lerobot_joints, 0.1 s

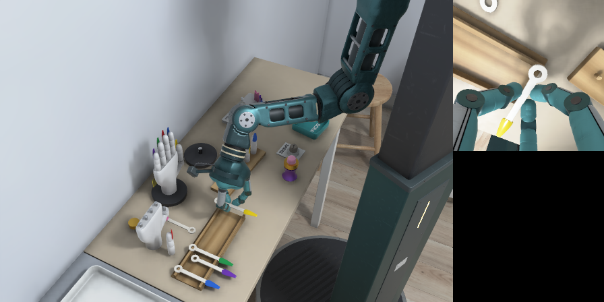R joints -66 -1 91 33 -65 122, 163 327 54, 0 0 -100, 44 -90 0, 10, tips 0 -17 153, 9 5 152, -10 6 152. Torso joints 812. Base. Camera -475 801 997, 59 -42 -69, -59 -81 0
{"j1.pos": -66.4, "j2.pos": -1.4, "j3.pos": 90.6, "j4.pos": 32.8, "j5.pos": -65.0, "j6.pos": 122.5, "grip.pos": 7, "thumb_x.pos": 0.0, "thumb_y.pos": -17.1, "thumb_z.pos": 152.9, "index_x.pos": 9.2, "index_y.pos": 5.3, "index_z.pos": 152.4, "middle_x.pos": -10.4, "middle_y.pos": 6.0, "middle_z.pos": 152.2, "t1.pos": 811.7, "forward.pos": 0.0, "left.pos": 0.0, "turn_left.pos": 0.0}

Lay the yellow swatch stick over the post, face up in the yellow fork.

{"j1.pos": -62.5, "j2.pos": -3.3, "j3.pos": 97.3, "j4.pos": 32.7, "j5.pos": -70.4, "j6.pos": 123.1, "grip.pos": 0, "thumb_x.pos": 0.0, "thumb_y.pos": -14.0, "thumb_z.pos": 151.8, "index_x.pos": 7.5, "index_y.pos": 4.5, "index_z.pos": 151.5, "middle_x.pos": -8.6, "middle_y.pos": 4.7, "middle_z.pos": 151.0, "t1.pos": 811.7, "forward.pos": 0.0, "left.pos": 0.0, "turn_left.pos": 0.0}
